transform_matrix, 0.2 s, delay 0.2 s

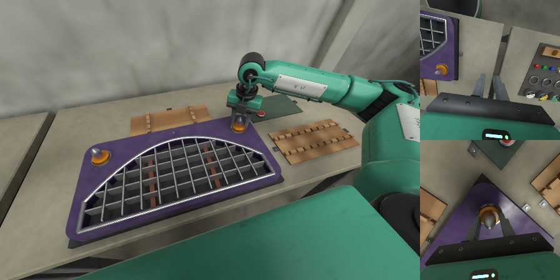R 515 -262 927, 0 1 -100, -64 -77 -1, 42. L 413 483 1107, 0 0 -100, -1 100 0, 22. Base. Head -17 50. Camera 128 -22 1346, 61 -19 -77, -29 -96 0
right matrix: 0.768 -0.641 0.004 0.515 -0.641 -0.768 0.006 -0.262 -0.001 -0.007 -1.000 0.927; gripper: 0.042
left matrix: -1.000 -0.006 0.003 0.413 -0.006 1.000 0.001 0.483 -0.003 0.001 -1.000 1.107; gripper: 0.022
base: 0.000 0.000 0.000
head: -0.296 0.874

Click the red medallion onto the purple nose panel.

right matrix: 0.773 -0.634 0.003 0.516 -0.634 -0.773 0.005 -0.265 0.000 -0.006 -1.000 0.969
left matrix: -1.000 -0.006 0.003 0.413 -0.006 1.000 0.000 0.483 -0.003 0.000 -1.000 1.107
